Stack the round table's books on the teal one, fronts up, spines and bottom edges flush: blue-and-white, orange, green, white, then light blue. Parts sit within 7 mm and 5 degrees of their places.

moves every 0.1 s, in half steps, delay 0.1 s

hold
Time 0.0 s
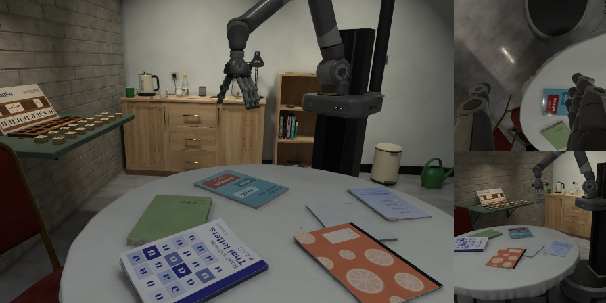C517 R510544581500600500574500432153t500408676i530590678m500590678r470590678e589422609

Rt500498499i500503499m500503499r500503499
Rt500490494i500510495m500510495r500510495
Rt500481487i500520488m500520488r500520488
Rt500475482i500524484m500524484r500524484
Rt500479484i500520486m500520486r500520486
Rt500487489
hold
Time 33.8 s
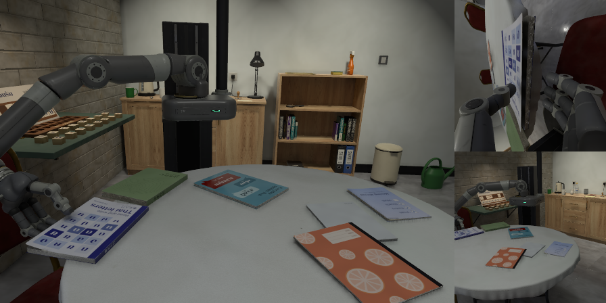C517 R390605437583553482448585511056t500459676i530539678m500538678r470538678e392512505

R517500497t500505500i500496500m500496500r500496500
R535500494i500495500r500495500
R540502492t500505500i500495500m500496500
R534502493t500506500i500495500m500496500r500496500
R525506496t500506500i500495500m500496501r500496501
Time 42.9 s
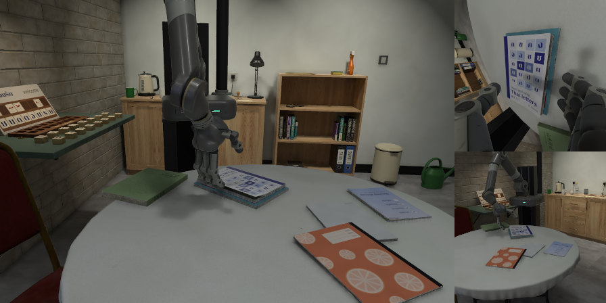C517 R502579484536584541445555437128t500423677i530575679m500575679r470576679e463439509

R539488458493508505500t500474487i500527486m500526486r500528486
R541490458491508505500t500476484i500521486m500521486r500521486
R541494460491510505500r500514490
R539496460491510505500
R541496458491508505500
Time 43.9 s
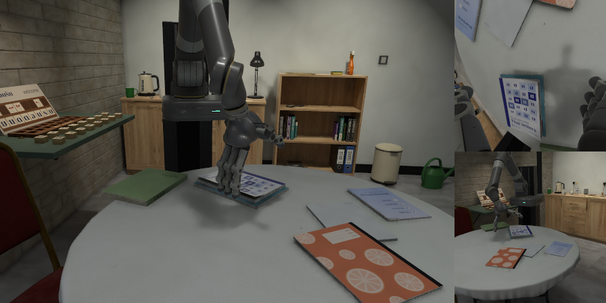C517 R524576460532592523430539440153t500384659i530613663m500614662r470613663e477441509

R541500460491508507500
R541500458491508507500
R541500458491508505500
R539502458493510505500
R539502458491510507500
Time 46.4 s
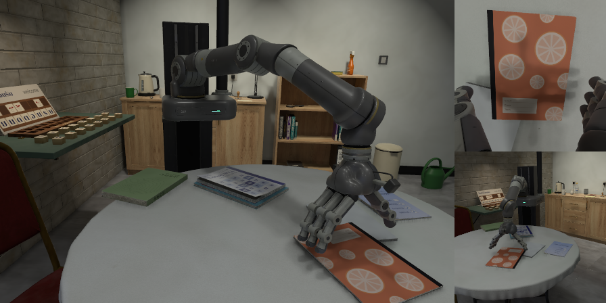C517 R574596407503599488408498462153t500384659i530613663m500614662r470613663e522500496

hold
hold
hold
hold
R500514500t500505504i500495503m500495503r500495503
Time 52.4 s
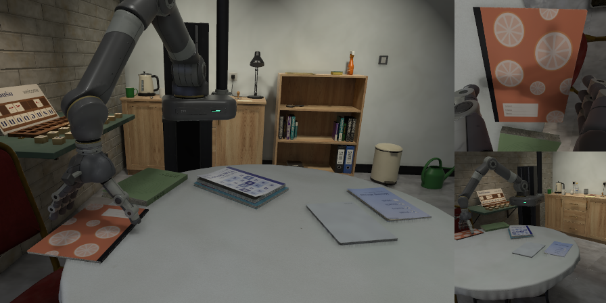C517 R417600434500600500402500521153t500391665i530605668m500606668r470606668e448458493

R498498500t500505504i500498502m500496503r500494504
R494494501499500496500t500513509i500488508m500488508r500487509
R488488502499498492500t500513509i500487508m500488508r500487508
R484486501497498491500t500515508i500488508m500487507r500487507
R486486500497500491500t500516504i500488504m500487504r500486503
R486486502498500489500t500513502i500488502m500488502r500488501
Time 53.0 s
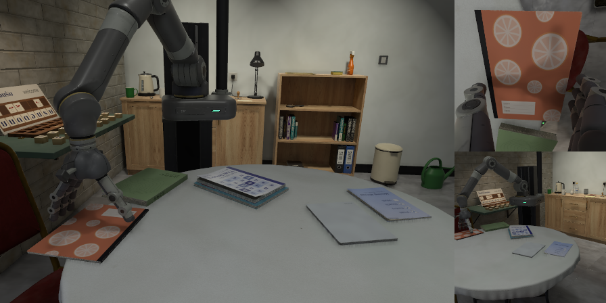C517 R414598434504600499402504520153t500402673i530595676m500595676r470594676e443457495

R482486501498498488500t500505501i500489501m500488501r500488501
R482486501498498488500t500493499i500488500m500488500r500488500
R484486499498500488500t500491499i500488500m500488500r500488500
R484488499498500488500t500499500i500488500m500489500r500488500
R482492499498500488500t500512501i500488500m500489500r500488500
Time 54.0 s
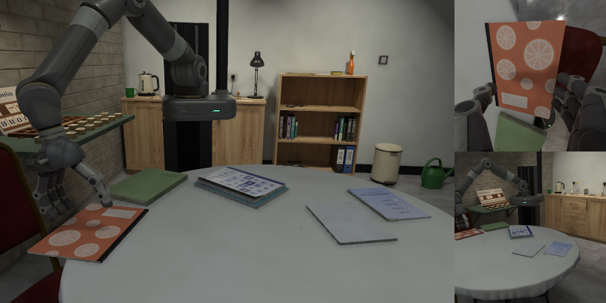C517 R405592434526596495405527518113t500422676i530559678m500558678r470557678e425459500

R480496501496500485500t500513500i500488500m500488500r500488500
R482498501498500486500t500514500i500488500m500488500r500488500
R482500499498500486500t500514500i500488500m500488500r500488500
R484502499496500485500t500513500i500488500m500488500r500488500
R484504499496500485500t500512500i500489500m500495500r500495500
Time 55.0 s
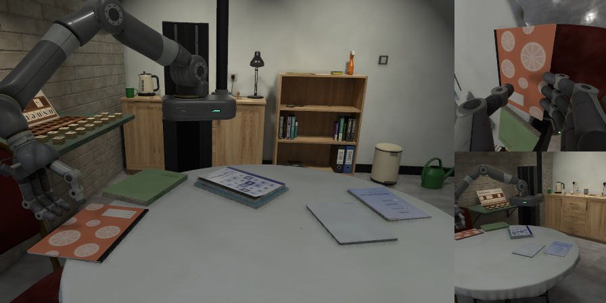C517 R397593434552585491416552515052t500456676i530531678m500532678r470531678e407473503

R488514502496502485500t500507498i500495499m500495499r500495499
R489516502498500486500t500504500i500499500m500499500r500499500
R489516502498500486500t500505500i500501500
R490516500496500487500t500504500m500502500
R489516502496500487500t500507498i500497499m500497499r500497499
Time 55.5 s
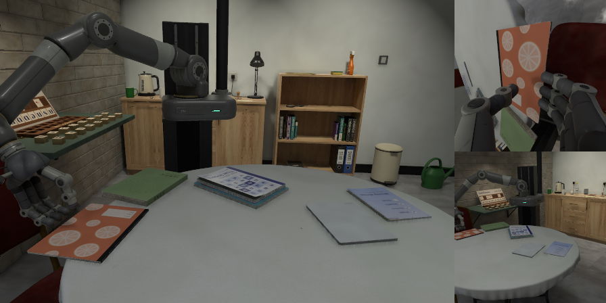C517 R394597435563577489424564514041t500465676i530529678m500529678r470529678e399484504

R491518503498500486500t500502500i500501500m500501500r500501500
R492518501498500486500
R492518501498502488500i500502501
R494518501498502488500
R496518501498500488500
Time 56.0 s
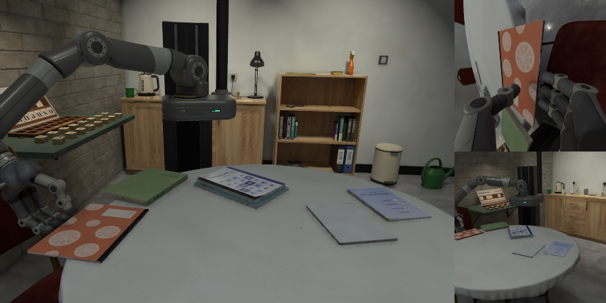C517 R391601435572568487433573512039t500468675i530530678m500530678r470530678e393497505

R493518503498500489500
R494514501498500489500
R496514501498500489500
R498514500498500489500
R496512501498500489500
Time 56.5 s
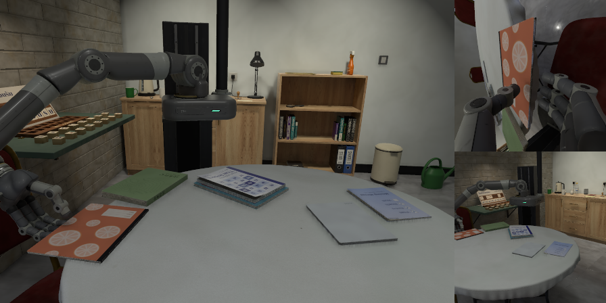C517 R390605435579560486441580511040t500467676i530531678m500530678r470530678e391510506

R498510502500500490500
R500506500499500492500
R500502500
hold
hold
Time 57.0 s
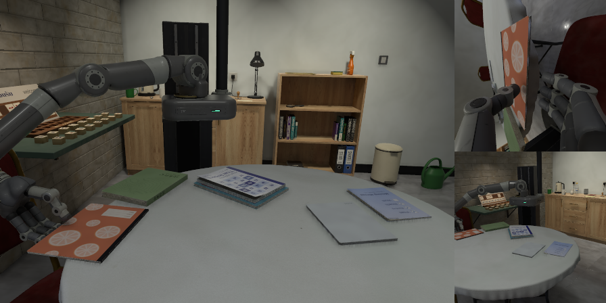C517 R390607435583553486447585509040t500467676i530531678m500530678r470530678e390520507

hold
R517500497t500504500i500494500m500495500r500496500
R534500493
R540500492t500504500r500495500
R535500496t500504500i500494500m500495500r500496500
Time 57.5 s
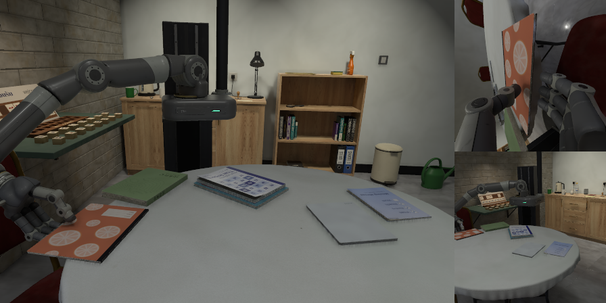C517 R394608434583553486448585509033t500470676i530526678m500526678r470527678e391517507

R527500496t500504500i500494500m500495500r500496500
R517500497t500504500m500495500r500496500
R509500497t500504500i500494500m500495500r500496500
Rt500504500i500494500m500495500r500496500
Rt500504500i500494500m500495500r500496500
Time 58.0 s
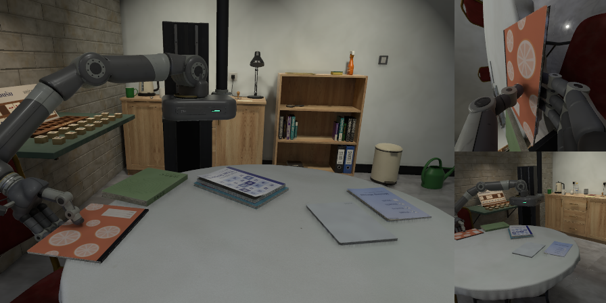C517 R399608434583553486447585509021t500475676i530519678m500520678r470521678e392512505

Rt500504500i500494499m500495500r500496500
Rt500504500i500494499m500495500r500496500
Rt500504500i500495500m500495500r500496500
Rt500504500i500495500m500495500r500496500
Rt500499500i500496500m500495500r500496500
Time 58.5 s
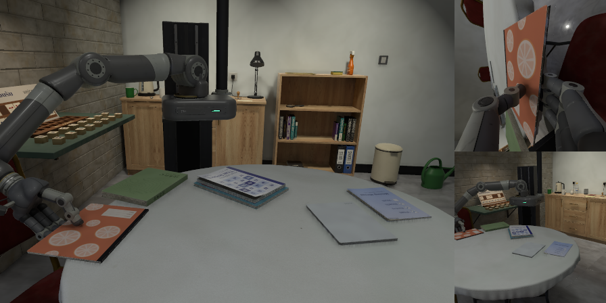C517 R399608434583553486447585509010t500480676i530511678m500513678r470516678e392512505

Ri500496500m500495500r500496500
Ri500499500m500496500r500495500
Rr500495500
R500498500i500501500m500499500r500495500
R502488500t500505498i500496498m500496498r500498499
R504474499t500517494i500490496m500491496r500494497
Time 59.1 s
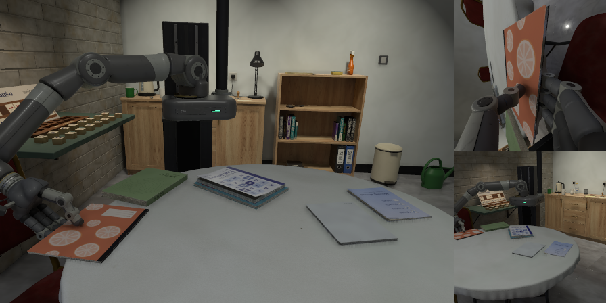C517 R399608434583553486447585510007t500478676i530509679m500508679r470509678e392512505

R508454499t500527488i500484493m500485493r500488494
R510438500t500528486i500484493m500484493r500487494
R511416498t500527486i500484493m500483492r500487494
R514402500m500484493
R538414518498490498500t500527486e510420514
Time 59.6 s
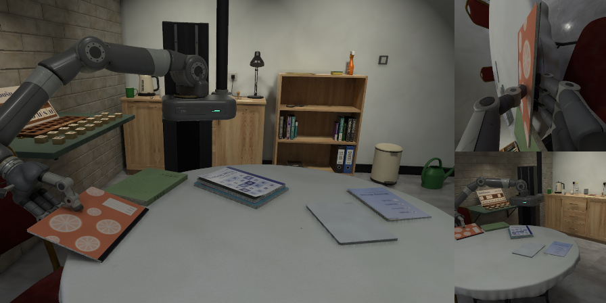C517 R401594433583554485447584510000t500483675i530505677m500505677r470506676e392498506

R565438537499480496500i500487494m500486494e514432512
R581460548501474496500
R589474551501472496500
R593484554501470496500
R592490556501470496500
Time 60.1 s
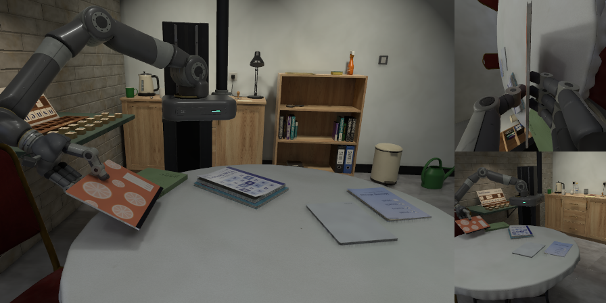C517 R419578443585552499448585500000t500483675i530504677m500504677r470506676e398477509

R595492554501470496500
R595492554503470496500
R595494554502470498500
R594494556500470498500
R594496556501470496500e531482487
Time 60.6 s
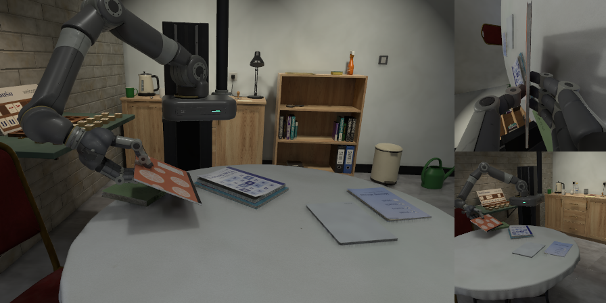C517 R445576458583551522451586487000t500483675i530504677m500504677r470506676e407467506

R595496554503470496500e531486485
R595498554503470496500
R595498554500470498500
R595500554500472498500
R595502554502472498500t500528485r500490496
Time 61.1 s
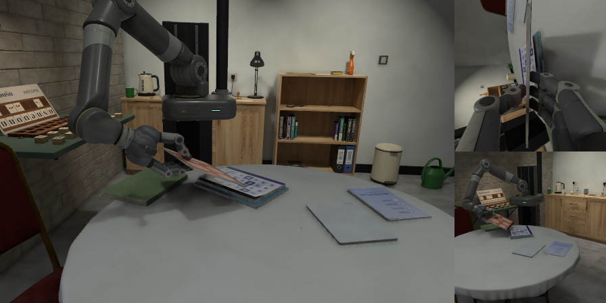C517 R471575474575549545458587475000t500483675i530504677m500504677r470506676e418462502

R595506554503472496500
R593510554503472496500
R579514547502476498500
R565518539502480500500
R544524526500488500500
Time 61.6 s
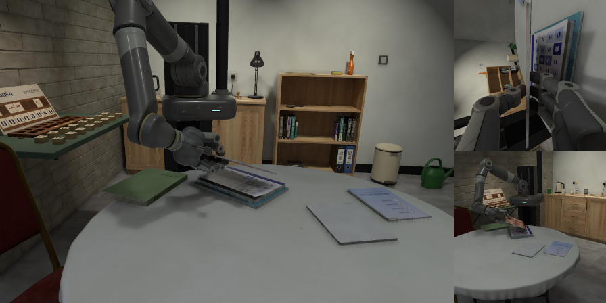C517 R496577489561546564468589467000t500483675i530504677m500505677r470506676e432462495

R526524514500494498500
R509514506
R502504500
R500500500500500500500
hold
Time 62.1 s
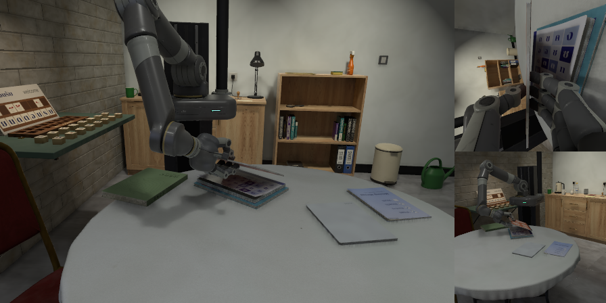C517 R502582493557546568470589465000t500483675i530504677m500505677r470506676e436466491

Rt500522489i500491496m500489495r500492497
R498508500t500508497i500497499m500496499r500497499
R498518498498500502500t500499500i500501500m500501500r500501500e495514495
R497520495491500507500t500498500i500502500m500502500r500502500
R495514493484500512500t500497500i500503500m500504500r500504500
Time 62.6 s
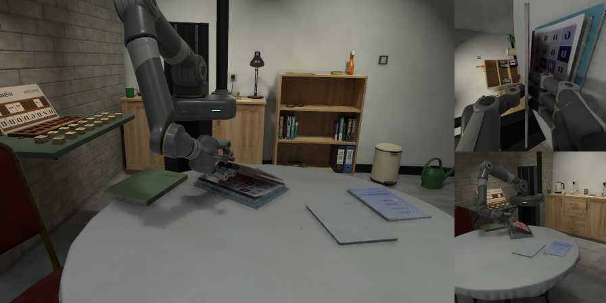C517 R502584493557547568470588464001t500481676i530505677m500505677r470506676e436468490

R495508495481500515500t500497500i500504500m500504500r500505500
R495508495481500517500t500487500i500514499m500514499r500516501
R495512495481500517500t500485500i500522499m500520500r500520501
R497514495479500515500t500489500i500523499m500516500r500518501
R495516495479500515500t500496500i500524499m500518500r500511501
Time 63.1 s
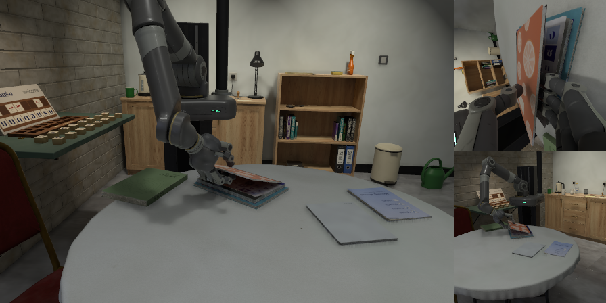C517 R501588491549564559458576451023t500471676i530518677m500518677r470519677e441459494

R495516495481500517500i500511501m500513500
R497514495481500517500i500501501m500511500
R495512493481500515500i500494502m500501501
R483512479488500510500m500495501
R473514467
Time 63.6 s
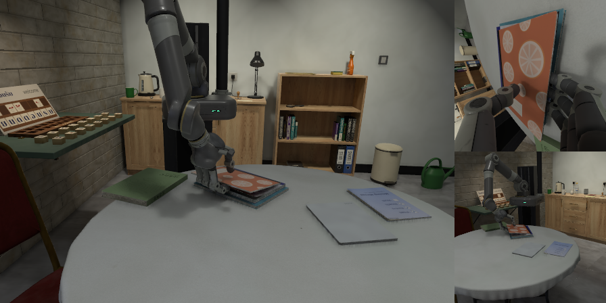C517 R499593489538580545448559439047t500467676i530534678m500537678r470531678e449451499

R480510474i500498500
Rm500498500
R500500502
hold
R500500502
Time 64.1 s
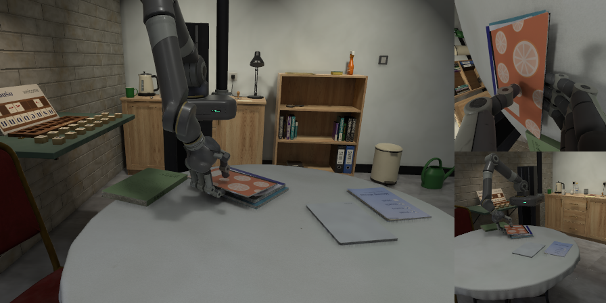C517 R495595484537582544447558438041t500467676i530531678m500531678r470531678e448452497

R504498511
R507496517
R509496518
R510498512
R509500510
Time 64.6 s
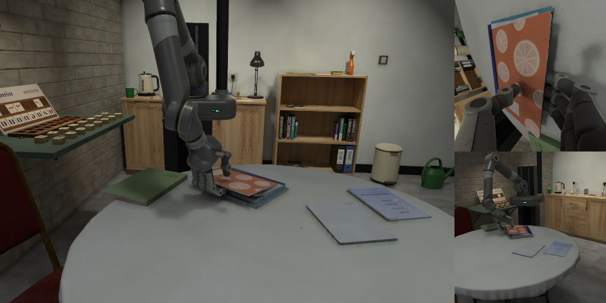C517 R497594487537582544447558438041t500467676i530531678m500531678r470531678e449451498

R507500507
hold
Rr500499500
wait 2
R503498505
R507498509
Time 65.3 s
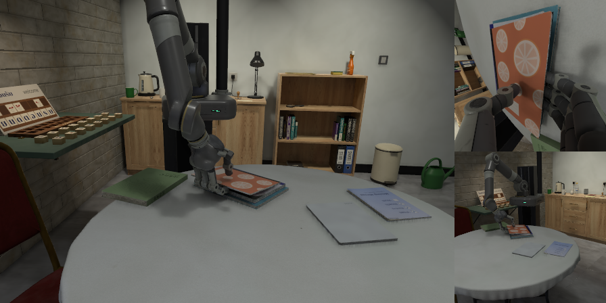C517 R498594489537582544447558438041t500467676i530531678m500531678r470531678e449451499

R506498511
R507500509
R505500507
R503500505
hold
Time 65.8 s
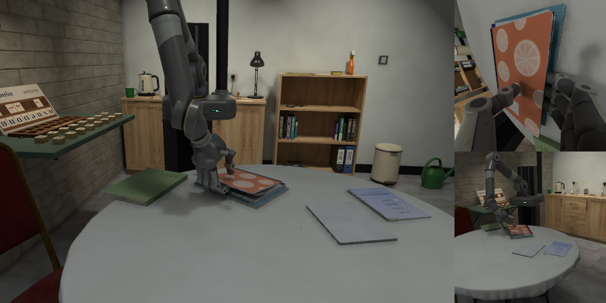C517 R500594491537582544447557438041t500467676i530531678m500531678r470531678e450450499

R502498502
hold
Ri500498500
R502500502498500502500t500496500i500503499m500503499r500503499
R505502505488500510500t500488500i500512499m500513499r500513499
R509502510477500518500i500514500m500512500r500515499
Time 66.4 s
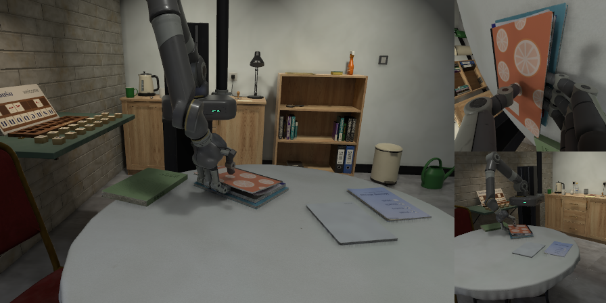C517 R500594491537582543447557437042t500467676i530532678m500531678r470531678e450449499

R508502511472500522500i500509500m500508500r500514499
R507502509472500522500r500508499
R505502505479500519500i500499500r500500501
R504502503486500512500r500496501
R498502498493498505500
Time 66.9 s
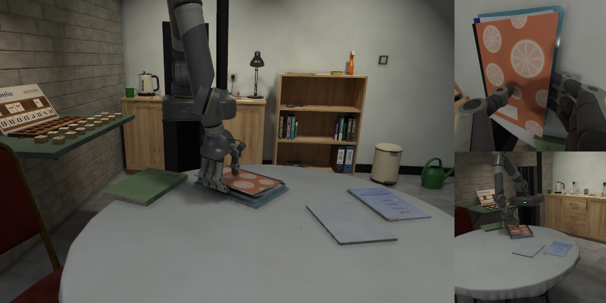C517 R502595493520595524439531428064t500456676i530543678m500543678r470547677e465439509

R493502493
R491502490
R491502490
hold
hold
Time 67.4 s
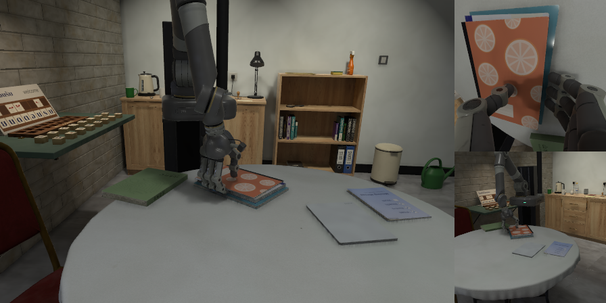C517 R500596491518596521438528426064t500455676i530542678m500543678r470543678e466439509

R500500500
hold
R498496498t500504500i500496500m500496500r500496500
R491476490t500505500i500495500m500495500r500495500
R482454485500502500500r500495500
R463446492505510497500i500499500m500499500r500498500
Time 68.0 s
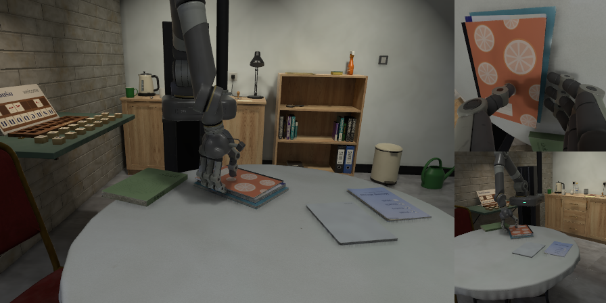C517 R499594490518596521438528426060t500457676i530540678m500540678r470540678e465438511

R444452507510520491500t500513497i500494499m500494499r500494499
R429468515514526488500t500505499i500498500m500498500r500498500
R420484517515530484500t500512497i500493499m500493499r500493499
R418496519515532484500t500495501i500501500m500501500r500501500
R418498519513532484500e420510507
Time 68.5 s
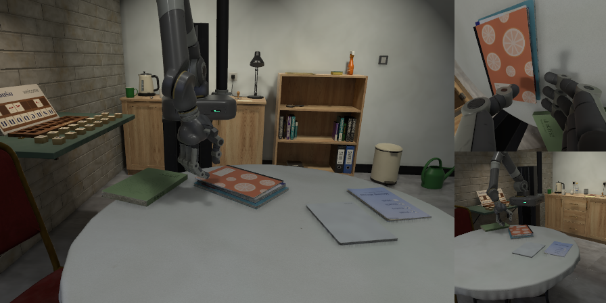C517 R484583492531592524429539442046t500466674i530535678m500535678r470535678e452432519

R420498519511530482500t500493502i500503501m500503501
R418500519509530481500
R418502519509532483500
R420502519509532481500
R420504521507530481500
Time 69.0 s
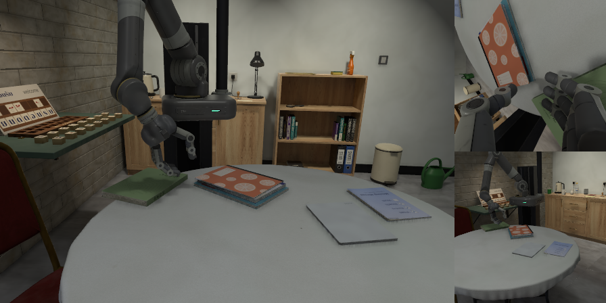C517 R462583497553583520423556469052t500462676i530537678m500537678r470536678e431435523

R418506521505530481500
R420506521505530481500
R419504523503532480500
R420506521501532480500
R419508523501530480500
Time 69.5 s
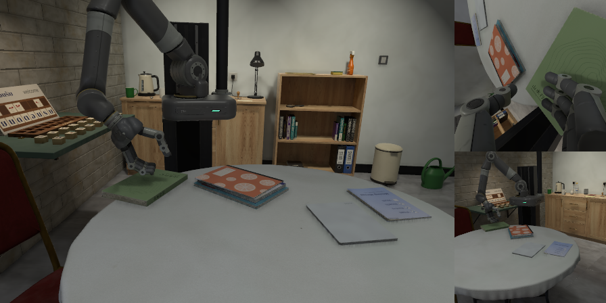C517 R440584503571570505430572494052t500461676i530537678m500537678r470536678e410443529

R421508522501530480500
R421510522499532480500
R421514524497532481500e428552555
R423520522495530481500
R432536519495528483500
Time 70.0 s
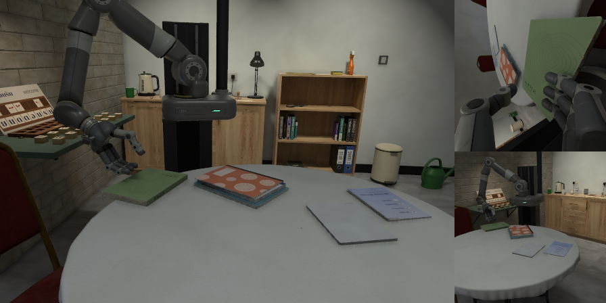C517 R418586509582555482447584513052t500461676i530537678m500537678r470536678e390455541

R447554516494524487500
R477566506497514491500
R502570498
R515558492
R515538492
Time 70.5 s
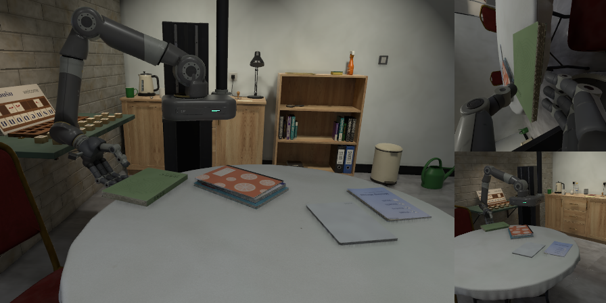C517 R407600512583544466459590517052t500461676i530537678m500537678r470536678e376475548

R509518497
R504506501500500502500
hold
hold
R515500492t500504500i500495500m500495500r500497501
